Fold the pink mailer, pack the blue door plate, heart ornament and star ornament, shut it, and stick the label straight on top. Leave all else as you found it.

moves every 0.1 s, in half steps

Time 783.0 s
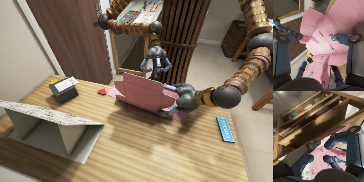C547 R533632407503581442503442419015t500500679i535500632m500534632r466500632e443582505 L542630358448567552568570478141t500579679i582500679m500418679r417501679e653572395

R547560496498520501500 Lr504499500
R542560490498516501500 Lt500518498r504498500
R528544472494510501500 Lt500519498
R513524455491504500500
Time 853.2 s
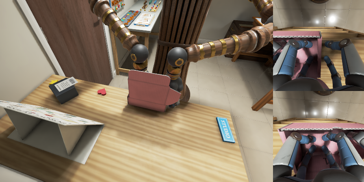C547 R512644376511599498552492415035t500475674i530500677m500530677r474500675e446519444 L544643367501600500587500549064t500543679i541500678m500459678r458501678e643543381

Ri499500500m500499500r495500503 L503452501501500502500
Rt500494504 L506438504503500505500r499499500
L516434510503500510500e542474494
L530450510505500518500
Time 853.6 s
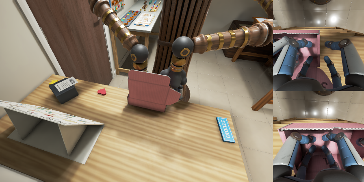C547 R512644376511599498552492415035t500475674i530500677m500530678r474500675e446519444 L545632368498600500587502549066t500543679i543500679m500457679r457500679e650539380

Rt500493504i501500500m500501500 L539476502508500525500
Rr494500503 L538502499508500525500
Ri502500501m500502501r493500504 L521516498507500519500
L506522499503500510500
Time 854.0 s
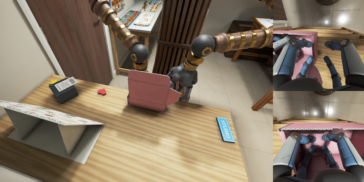C547 R512644376511599498552493415036t500475674i530500677m500530678r474500675e446519444 L552628368482598505586514550066t500543679i543500679m500457679r457500679e667544383

Ri500500501m500501500r494500503 L500524500502500504500
L500526500
L502530499i501500502e491508500
Rt500493504i500500499 L502530499
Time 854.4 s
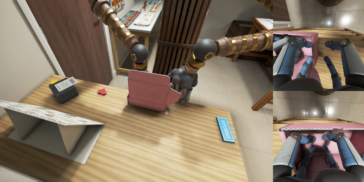C547 R512644376511599497552492415037t500475674i531500678m500531678r474500675e446519444 L552630368477597508585516550067t500543679i542500676m501457679r457500679e668546384

Ri501500500r493500504 L504530498i502500504
Li502501505m499500500
Ri499500500m500499500r494500503
Rt500494504r495500503 Li503502506
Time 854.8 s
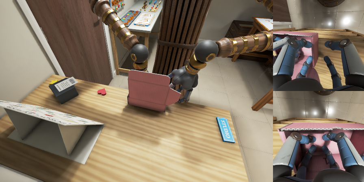C547 R512644376511599497552492415037t500475674i532500678m500531678r474500675e446519444 L552630368476597509585516550067t500543679i542499676m501456679r457500679e669546385

hold
Li503502506m499501500
Rt500493504i501500500m500501500r494500503 L502518499i504502506
L502498499
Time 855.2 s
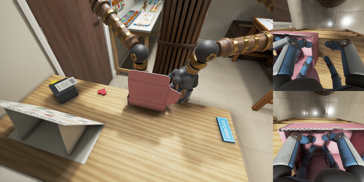C547 R512644376511599498552492415036t500475674i530500678m500531678r474500675e446519444 L552630368476597510585516550067t500543679i542499678m501456679r457500679e669546385

Rt500492504r493500503 L506484499487498497500
Ri501500500 L514478497479498499500
Rt500494504i499500500m500499500r495500503 L527476491471498501500i499500498
Rt500496503i495500498m500496498r498501502 L539480485468500503500i498499497e546476506
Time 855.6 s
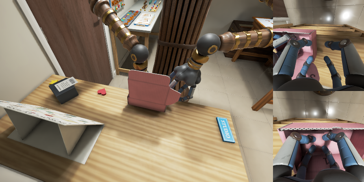C547 R512644376511599498552493415037t500475674i531500678m500531678r474499674e446519444 L555626366476597497584522549066t500543679i545501682m500457679r457500679e674543385

Rt500497503i494500498m500494498r500501502 L550486479466500504500i498499497e556480512
Rr499500501 L553488473466498504500
Rt500496503i499500500m500499500r498500502 L553492471468498503500
Rt500494504i502500501m500502501r496500503 L548494467471498501500
